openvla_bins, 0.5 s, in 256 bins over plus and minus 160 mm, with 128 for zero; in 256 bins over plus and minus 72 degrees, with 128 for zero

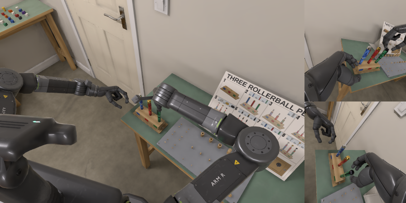R 29 20 879, 5 61 79, -9 -78 62, 23, tips 15 28 124, 25 65 126, 6 67 126, -10 41 66, -21 39 58. L -148 10 994, 64 76 10, -66 62 -43, 29, tips 15 -25 125, 24 -69 126, 6 -69 126, -10 -40 66, -21 -39 59. Base. Camera 868, -5 -61 -79

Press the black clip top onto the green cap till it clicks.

129 132 134 128 128 128 60 128 128 129 128 127 128 129 127 128 128 128 128 128 128 129 128 128 128 128 128 128 80 128 128 128 128 128 128 128 128 128 128 128 128 128 128 128 128 128 128
